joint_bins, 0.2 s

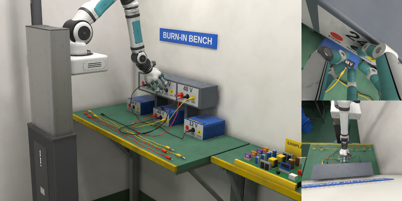R joints -3 43 126 8 -29 105, 607 15 218, 64 -3 -77, -28 -94 -20, 26, tips 0 -21 147, 28 -9 147, 12 17 146, -12 17 146, -20 -7 147. Torso joints 902. Base. Camera -895 -1759 752, 60 76 -25, 78 -62 1

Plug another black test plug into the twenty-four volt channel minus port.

127 125 136 127 122 129 42 128 128 128 128 128 128 128 128 128 128 128 128 128 128 128 128 128 128 128
